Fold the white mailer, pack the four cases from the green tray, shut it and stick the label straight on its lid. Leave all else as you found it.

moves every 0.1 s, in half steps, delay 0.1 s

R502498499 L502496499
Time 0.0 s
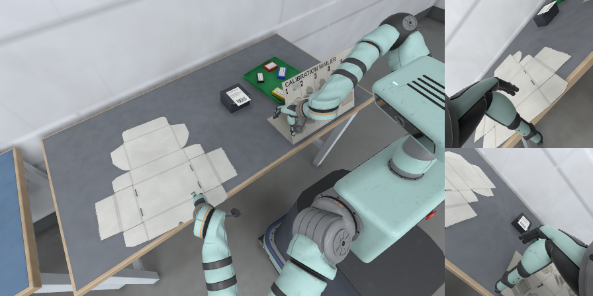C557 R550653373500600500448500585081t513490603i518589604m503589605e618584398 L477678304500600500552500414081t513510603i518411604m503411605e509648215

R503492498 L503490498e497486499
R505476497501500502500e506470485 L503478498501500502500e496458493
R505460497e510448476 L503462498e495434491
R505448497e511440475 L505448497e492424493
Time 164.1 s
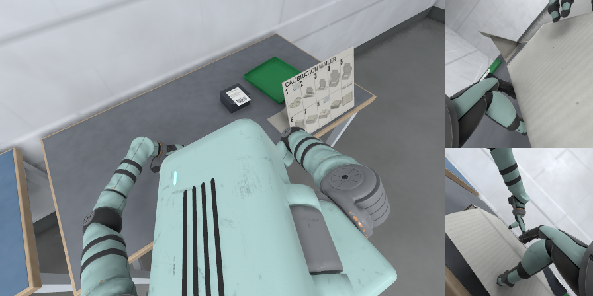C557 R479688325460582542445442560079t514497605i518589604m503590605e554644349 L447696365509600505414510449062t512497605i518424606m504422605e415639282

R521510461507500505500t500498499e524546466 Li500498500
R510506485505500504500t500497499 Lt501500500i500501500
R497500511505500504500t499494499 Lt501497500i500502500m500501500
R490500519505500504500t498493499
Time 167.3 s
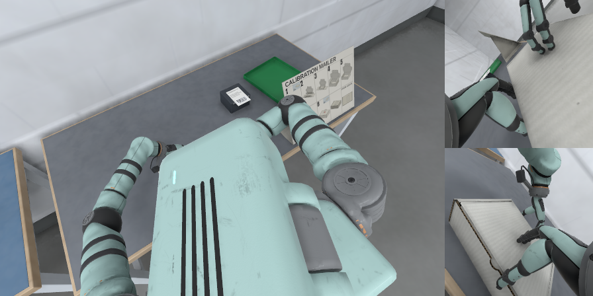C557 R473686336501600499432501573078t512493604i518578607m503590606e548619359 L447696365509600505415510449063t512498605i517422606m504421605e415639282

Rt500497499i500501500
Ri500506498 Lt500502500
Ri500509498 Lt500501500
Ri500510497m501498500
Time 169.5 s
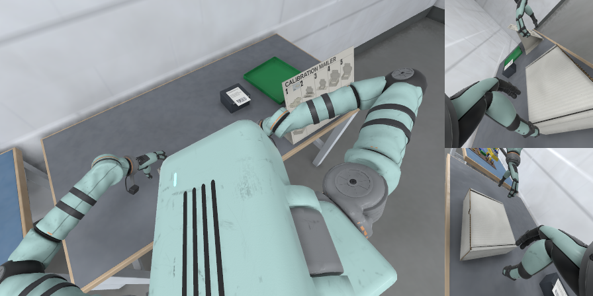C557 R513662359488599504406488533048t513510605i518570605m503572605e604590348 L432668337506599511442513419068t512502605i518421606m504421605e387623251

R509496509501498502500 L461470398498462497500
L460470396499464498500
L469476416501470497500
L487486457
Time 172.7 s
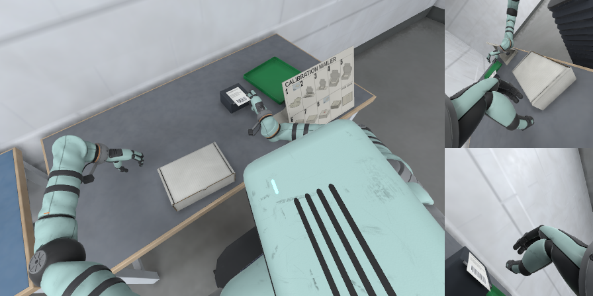C557 R524670425474549583477413544024t513521604i518557606m503558605e604644350 L416661336500600500413500450039t513486604i518435605m504435605e413615259

R493498499 B481465524
B488476516
B495489508
hold
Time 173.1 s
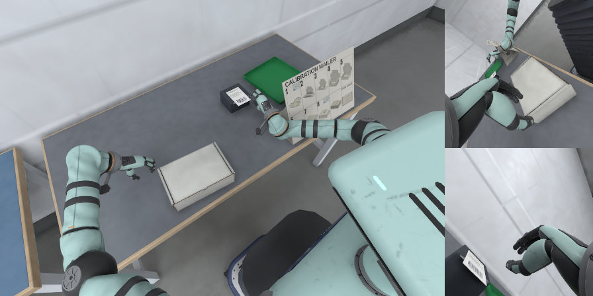C557 R528670426469549581474413543024t513521604i518557606m503558605e613644356 L426661330500600500417500445039t513486604i518435605m504435605e430616253

hold
hold
hold
hold
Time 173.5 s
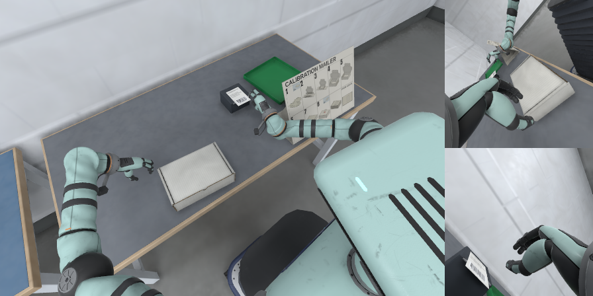C557 R526670426469550581473414542024t513521604i518557606m503558605e613644357 L424662330500600500417500445039t513486604i518435605m504435605e430616252

hold
hold
hold
hold
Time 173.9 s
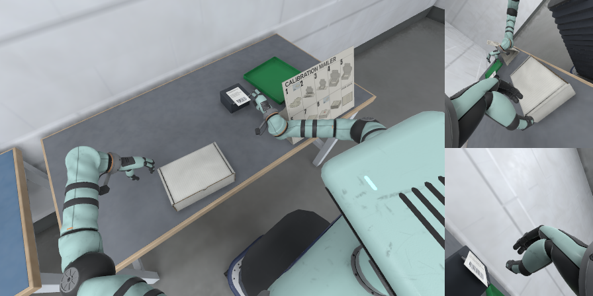C557 R527670426469549581473413543024t513521604i518557606m503558605e613644357 L425661330500600500417500445039t513486604i518435605m504435605e430616252

R493534508
R487572521
R482580529
R480570530500502500500
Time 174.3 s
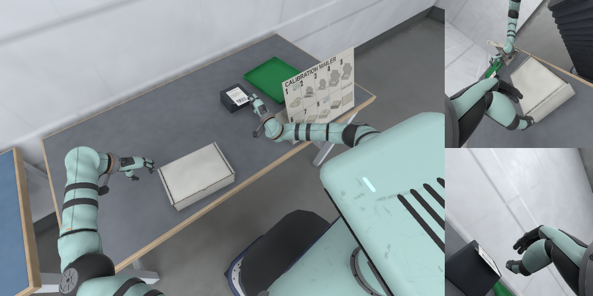C557 R525681430469549581474413542024t513521604i518557606m503558605e608648355 L424661330500600500417500445039t513486604i518435605m504435605e430616252

R478546531
R476520532
R479506532
R482498529
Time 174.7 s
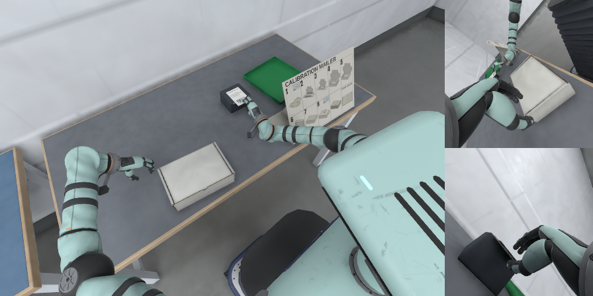C557 R520690437469549582474413542024t513521604i518557606m503558605e594652354 L424661330500600500417500445039t513486604i518435605m504435605e430615252

R489496518
hold
hold
Rt500503500i500496500m500497500
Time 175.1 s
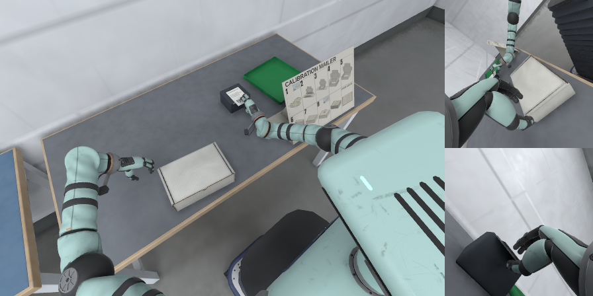C557 R517690441470549582474413543024t513521604i518557606m503558605e586651355 L424661330500600500417500445039t513486604i518435605m504435605e430615252

Rt500505500i500494500m500495500
Ri500493500m500495500
Rt500504500i500493500m500495500
Rt500504500i500493500m500495500
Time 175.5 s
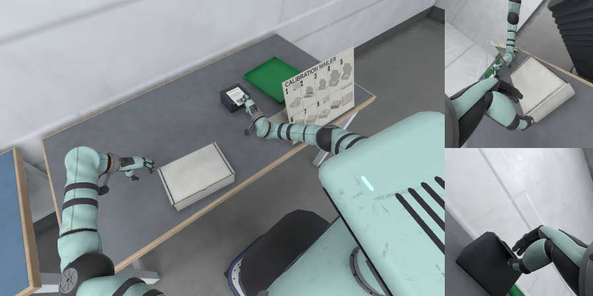C557 R518690441470549581474413543014t513525604i518551606m503553605e586651355 L424661330500600500417500445039t513486604i518435605m504435605e430616252

Rt500504500i500493499m500495500
Rt500504500i500494499m500494500
Rt500504500i500499499m500494500
Rt500504500m500494500
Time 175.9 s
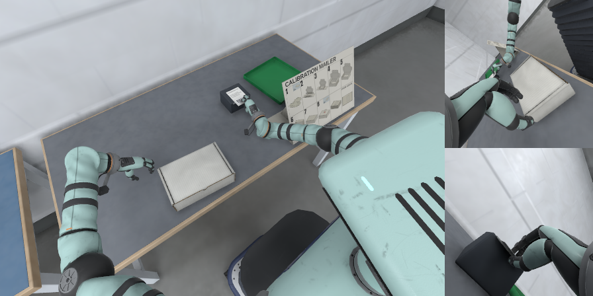C557 R518690441470549582474413543004t513530604i518547606m503547606e586651355 L424661330500600500417500445039t513486604i518435605m504435605e430615252

Rt500504500m500498499
R501496497t500505500m500499499
R502482499t500506500
R502466499t500505498i500497499m500496498e519484514
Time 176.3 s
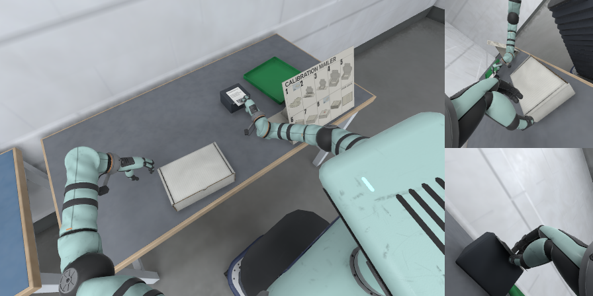C557 R518690440470549581474413543002t512532605i518547605m503546606e587651355 L424661330500600500417500445039t513486604i518435605m504435605e430616252

R502458499t501507497i500495498m500494498
R503454496t501507496i499494498
R506448490t501508497i499494498
R508442486
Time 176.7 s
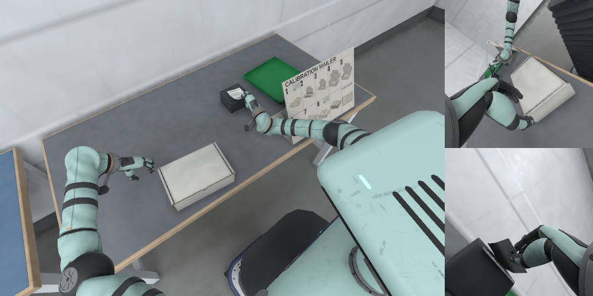C557 R518681440470550581474414543000t513534604i518545605m503543605e593647358 L424661330500600500417500445039t513486604i518435605m504435605e430616252

R513440482
R516440475
R521438468
R522442465e546478504
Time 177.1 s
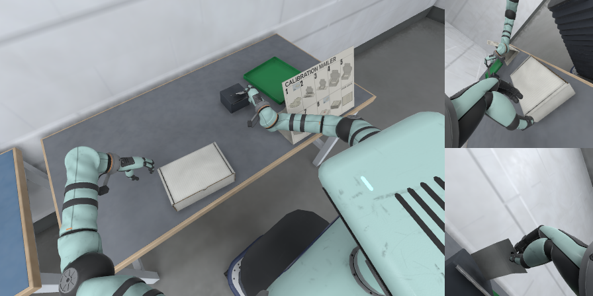C557 R521668436470550581474414543000t513535604i517544605m503542605e603644359 L424661330500600500417500445039t513486604i518435605m504435605e430616252

R515462478
hold
R502496499502500499500
hold
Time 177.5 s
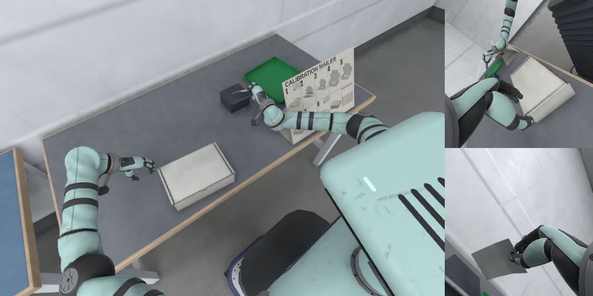C557 R523662432470549582473414543000t513535604i517544605m503542605e610641360 L424661330500600500417500445039t513486604i518435605m504435605e430616252

R496496493
R479496462
R457496428500502500500
R447496413e466536485
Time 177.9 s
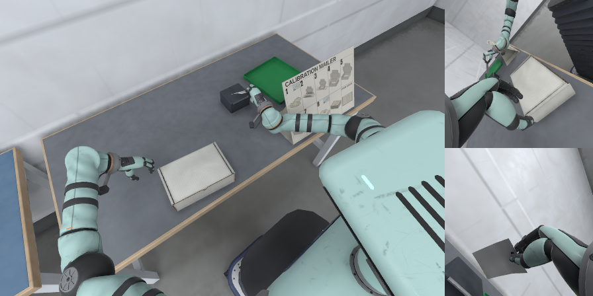C557 R520662427470549582473413542000t513535604i517544605m503542605e609642359 L425661330500600500417500445039t513486604i518435605m504435605e430615252

R444496412500502500500e459534484
R444496412501502502500e453538478
R447496413501502502500e450538473
R447496413500502500500e447538470
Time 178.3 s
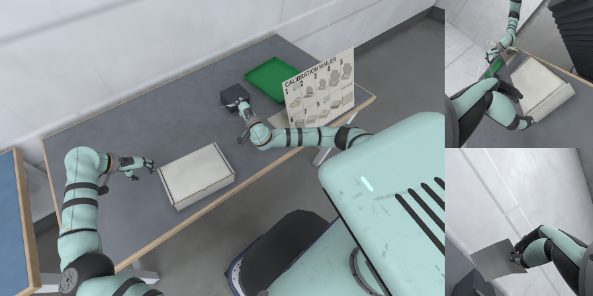C557 R507662408471549582474413543000t513535604i517544605m503542605e601651355 L424661330500600500417500445039t513486604i518435605m504435605e430615252

R448498415500502500500e443536468
R447498413500502500500e439534465
R447496413500502500500e437530462
R447496413500502500500t500508497e435526458
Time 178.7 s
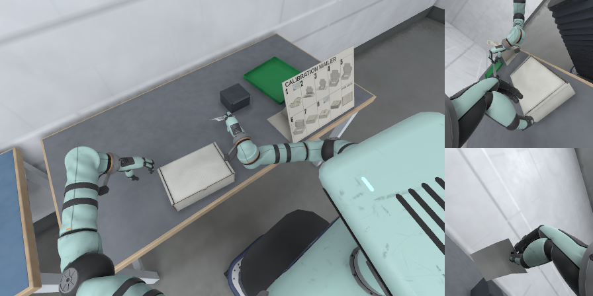C557 R495662389473550583475414544000t513535604i517544605m503542605e590659348 L424661330500600500417500445039t513486604i518435605m504435605e430616252

R446496416500502500500e433522455 L504498500
R448496415500502500500e433518450 L515506510
R448496415500502500500e434514448 L528512521
R447496413501502502500e432510444 L533516527
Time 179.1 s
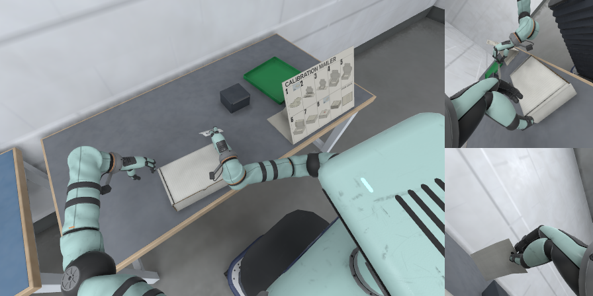C557 R483662370475550583476414544000t513535604i517544605m503543605e576664337 L426663331500600500417500445039t513486604i518435605m504435605e431616253

R449498414e433506441 L533516530
R449498414500502500500e435500440 L533516530500502500500
R451500417e436490447 L533516527
R464514431e449484462 L533516525
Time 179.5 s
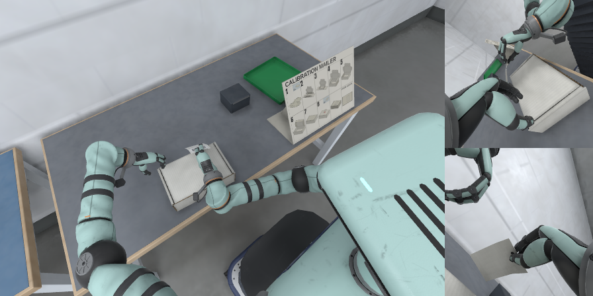C557 R470662351476549584477413544000t513535604i517544605m503543605e561666324 L433667338500600500416500445039t513486604i518435605m504435605e434618258

R480532447500500500500e464486477 L530514525
R495542466e480492488 L520508516
R505546481e492498493 L510500506
R512542484497500499500e497500495
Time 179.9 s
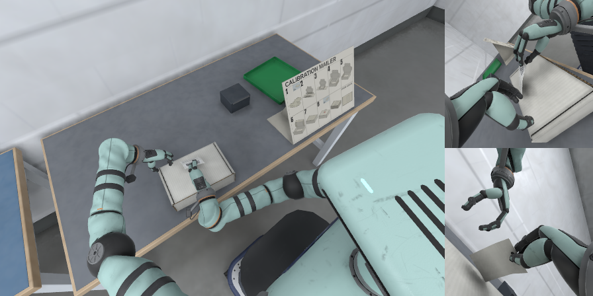C557 R466670341477548584477413544000t513535604i517544605m503543605e553663318 L437670342500600500416500445039t513486604i518435605m504435605e437620263

R513536482e498502497
R512532484495500498500e496500497
R509530488492500498500e497498499
R508530489491500496500e496496500
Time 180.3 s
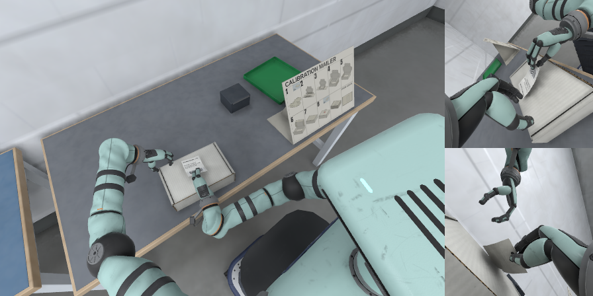C557 R468678338477551583477414546000t513535604i517544605m503543605e553664317 L437670342500600500416500445039t513486604i518435605m504435605e437620263

R508526489493500495500e496498500 L504496500
R506514494e496498500
R505502497497500499500
hold
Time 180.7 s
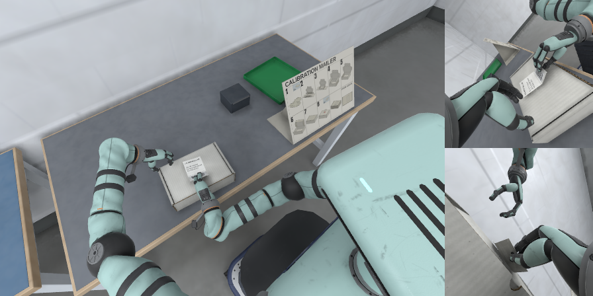C557 R469684336478555581474417549000t513535604i517544605m503543605e552663317 L437670342500600500416500445039t513486604i518435605m504435605e437620263

hold
Rt499508497m501498499
hold
R503496501
R504496503 L504496500
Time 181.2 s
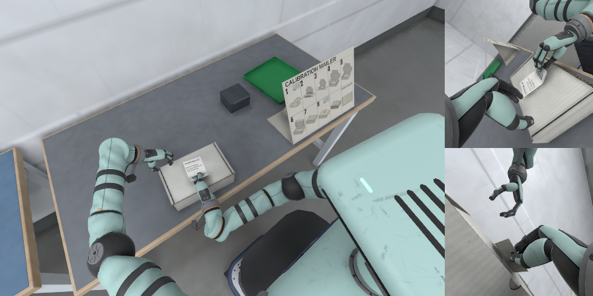C557 R469684336479555581474417550000t513535604i517544605m504543605e553663317 L437670342500600500416500445039t513486604i518435605m504435605e437620263

hold
hold
hold
R504496500502498499500 L532506505
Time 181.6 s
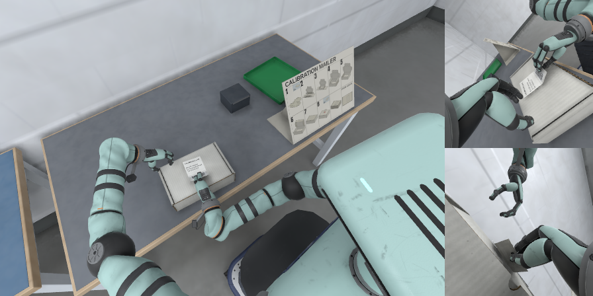C557 R469684336479555581474417550000t512535604i517544605m504543605e553663318 L438670342500600500416500445039t513486604i518435605m504435605e437620263

R504498500503496496500e498492517 L560514510
R504498503503494494500e497488523 L570518511
R504496503503494494500 L569518512
R503496501503494494500 L569518512
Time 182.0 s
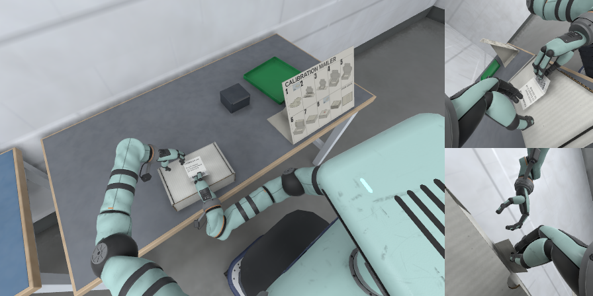C557 R469683336478554581470417547000t512535604i517544605m504543605e553662320 L449674345500600500416500445039t513486604i518435605m504435605e438623263

R503498501502494495500 L565516510
R503498501501496497500 L541508504
hold
hold
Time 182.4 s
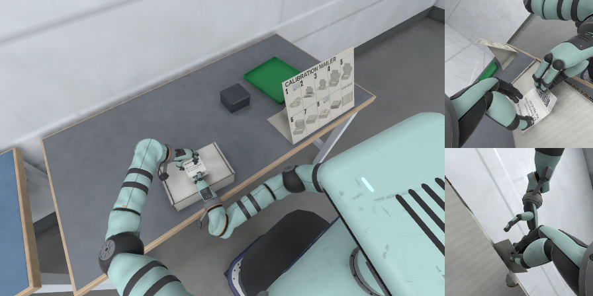C557 R470684337477554581465418545000t512535604i517544605m504543605e554662323 L460677346500600500416500445039t513486604i518435605m504435605e440626264

hold
hold
L517508502
L530522504
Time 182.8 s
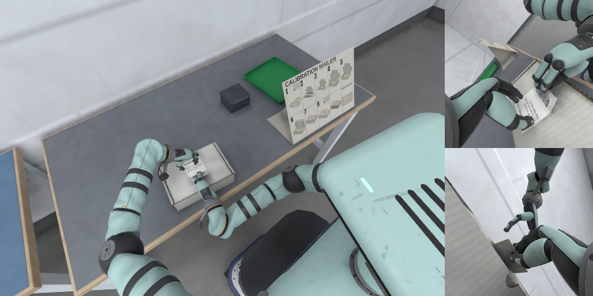C557 R469684337477554581465418545000t512535604i517544605m504543605e554662323 L460677346500600500416500445039t513486604i518435605m504435605e440626264

L523528503
L510528501
L503518498
hold
